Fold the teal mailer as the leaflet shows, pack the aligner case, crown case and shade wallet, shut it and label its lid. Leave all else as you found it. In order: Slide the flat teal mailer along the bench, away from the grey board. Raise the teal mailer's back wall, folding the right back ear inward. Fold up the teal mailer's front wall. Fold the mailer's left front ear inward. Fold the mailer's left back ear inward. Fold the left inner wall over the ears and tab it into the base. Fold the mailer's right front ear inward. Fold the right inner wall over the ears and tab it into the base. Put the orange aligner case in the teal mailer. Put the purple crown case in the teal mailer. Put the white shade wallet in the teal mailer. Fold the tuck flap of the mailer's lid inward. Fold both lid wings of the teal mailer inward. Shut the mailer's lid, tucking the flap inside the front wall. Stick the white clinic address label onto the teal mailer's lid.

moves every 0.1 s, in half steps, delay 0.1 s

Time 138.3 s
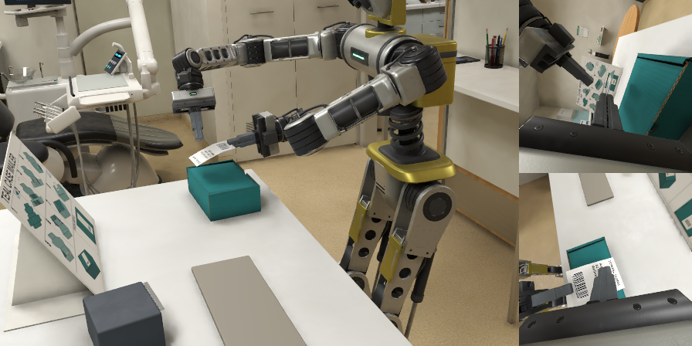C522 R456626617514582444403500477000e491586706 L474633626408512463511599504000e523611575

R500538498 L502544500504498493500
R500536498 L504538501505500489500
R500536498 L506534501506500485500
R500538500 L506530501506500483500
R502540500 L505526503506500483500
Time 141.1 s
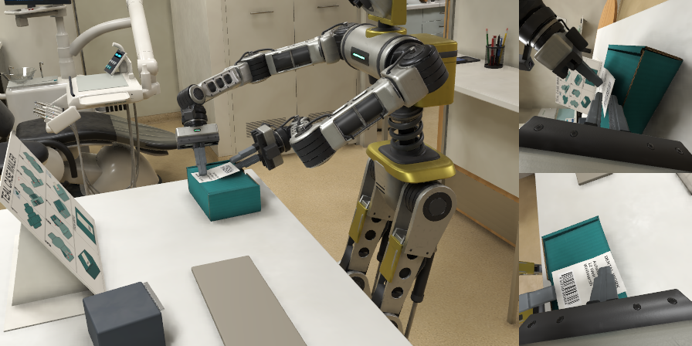C522 R457649617513581443403499476000e492597705 L476646626412529463527596511013e527618575

L528490513501500494500e496498509
L517482508504500491494
L496480499508500485500
L474486488509500480500
L455496481509500478500
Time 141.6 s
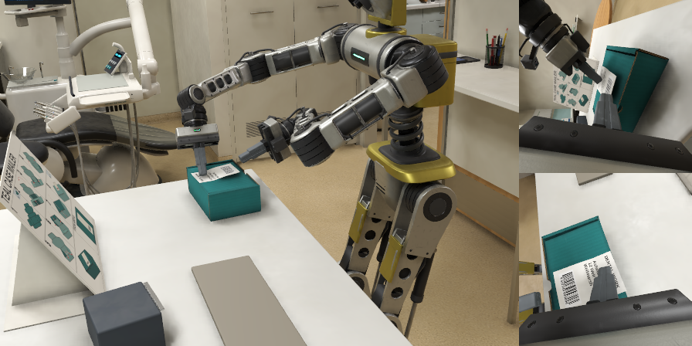C522 R457649617513581443403499476000e492598705 L481643628414536465533593514000e526617576

L444506476509500478500
L440512475508500477500
L444514478509500480500
L461522484508500485500
L478530491504500493500
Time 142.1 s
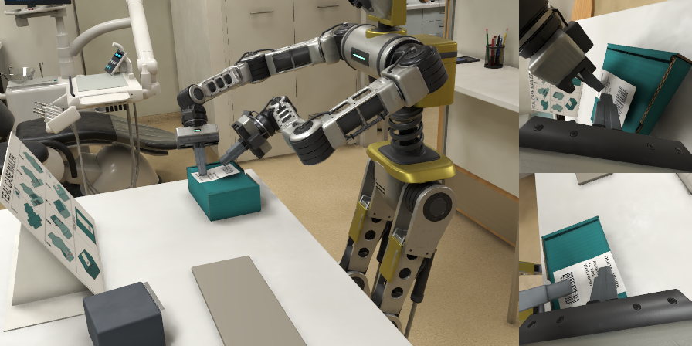C522 R457649617513581443403499476000e492598705 L468644623423556468551583521000e526614570

L491530496
L498524500
L511514505
L522514509e501502502
L534514514
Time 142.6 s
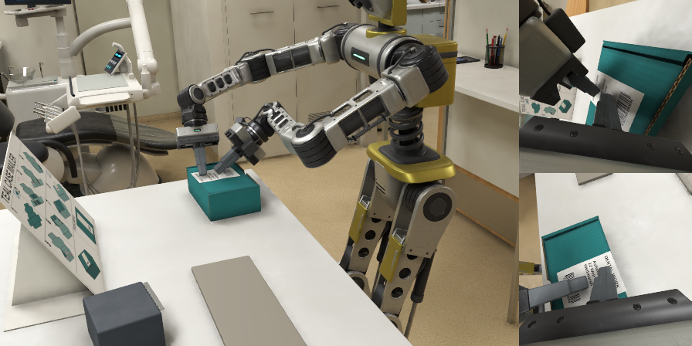C522 R457649617513581443403499476000e492598705 L465649622424557469553582523000e527616570

L538512515
L537512517
L537512517
L537512517
L536512515
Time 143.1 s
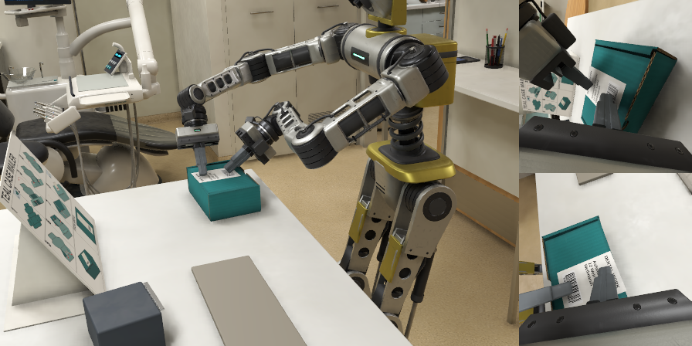C522 R457649617513581443403499476000e492598705 L473649625424557468552582522000e527617571

R500516500 L524516510
R502512500 L513520505
R513512505 L509520504
R524512510
R536512515
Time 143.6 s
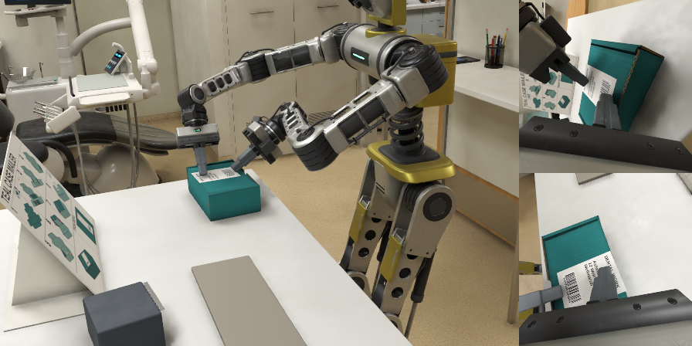C522 R457649617513582444403499477000e493597706 L476650626424556468552583523000e528618572

R538512515
R538514515
R536512515
R526512510
hold
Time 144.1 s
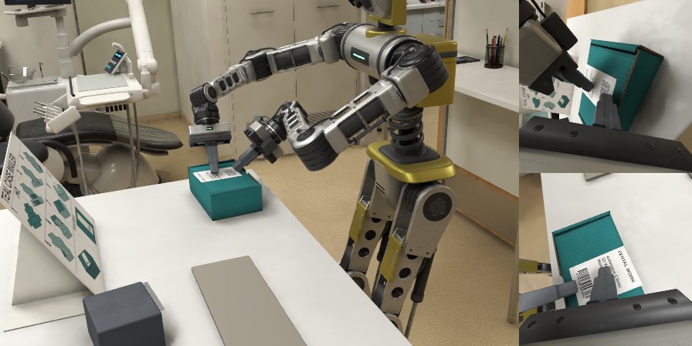C522 R465649620512582443403498477000e494598713 L477650627424557469552582523000e528619572

hold
hold
R503488503 L502496500
R505466505503500497510 L503474497501500494510
R501448513502508499509e498466518 L506454483505494495509
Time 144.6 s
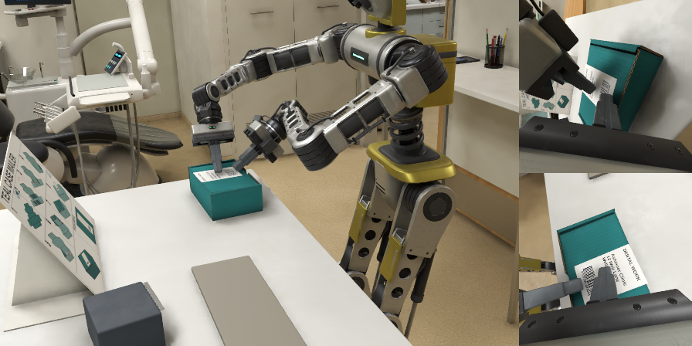C522 R466648621513582444403500477000e495598714 L477649627425558469554581522000e528618572

R506452526505518497511 L515452464512486495515
R509460541507528496500 L521458445518478494500e505492460
R510464554510534494524 L526464432522474493514e493456443
R509466558510536494500 L530464427522470493500e484420430
R511466558510536492513 L530464425522468493513e492418430
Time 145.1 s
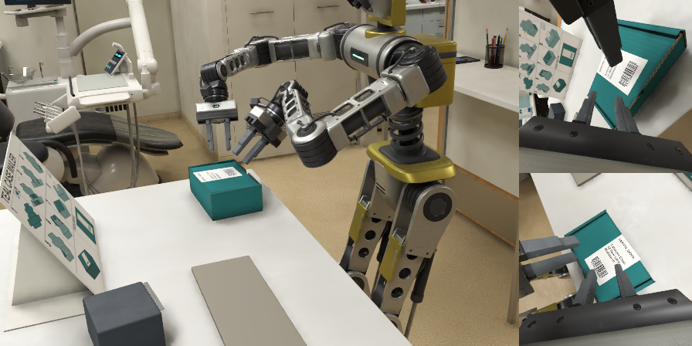C522 R468636631504585447400504499034e496589724 L482637614434567466552574543033e527613564

R511468558510538492500 L530466425525468492500e509436430
R510468560510538494513 L530466425525470492513e521450429
R510466560510536494500 L530466427525470492500e529454431
R510466560510536492511 L529466429522470493511e533444430
R510470554510534494500 L526468432520472493500e539442433
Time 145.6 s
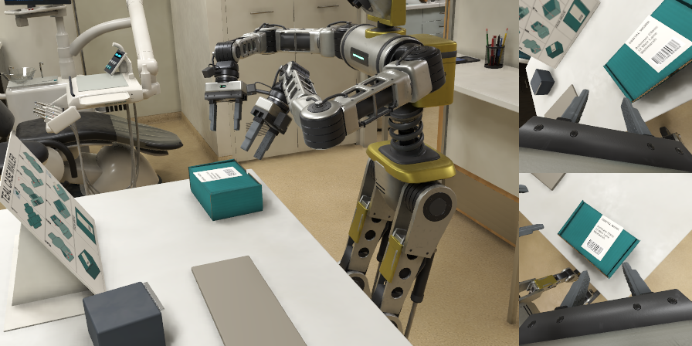C522 R471626647492589456406508534070e503582737 L491628594449579466541557571070e530596544

R509474547509530496500 L524472442518476494500e541448442
R506484528505518497500 L514484466511484496500e524466469
L505496489
R500502502500500498500
hold
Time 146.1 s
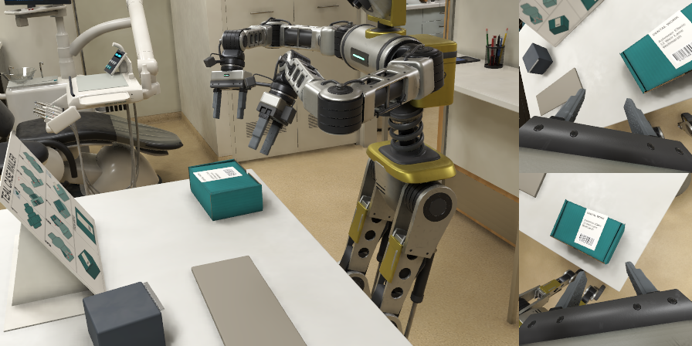C522 R473622655487592462414509550070e508578742 L495623584456584468531548582070e537585533

hold
hold
hold
L502500500
hold
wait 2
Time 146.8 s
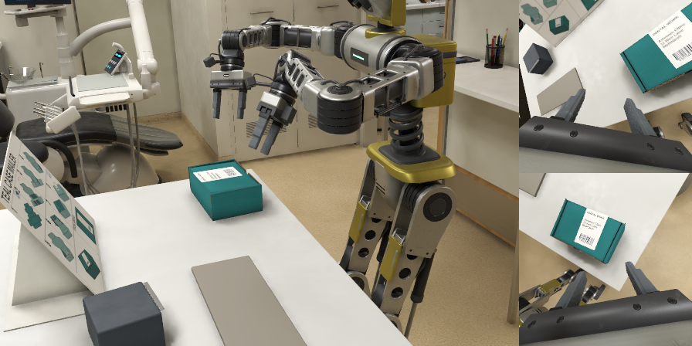C522 R473622655488592462414509550070e508578742 L495623584456584468531548582070e537585533

hold
hold
hold
hold
hold
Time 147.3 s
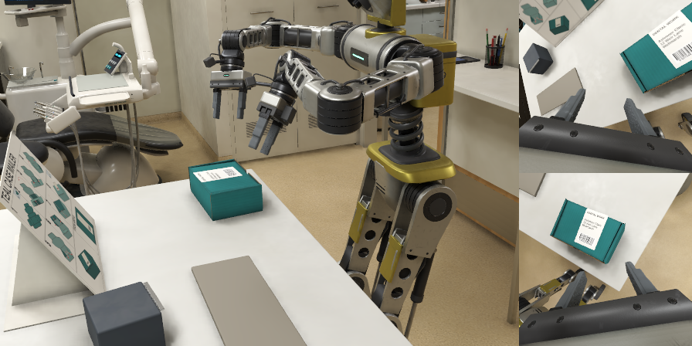C522 R473622655488592462414509550070e508578742 L495623584456584468531548582070e537585533

hold
hold
hold
hold
hold
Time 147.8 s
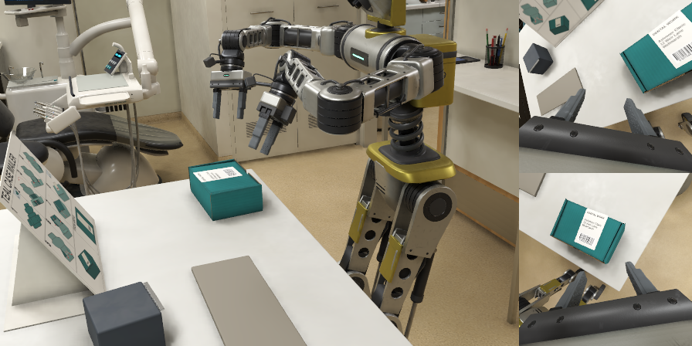C522 R473622655488592462414509550070e508578742 L495623584456584468531548582070e537585533

done
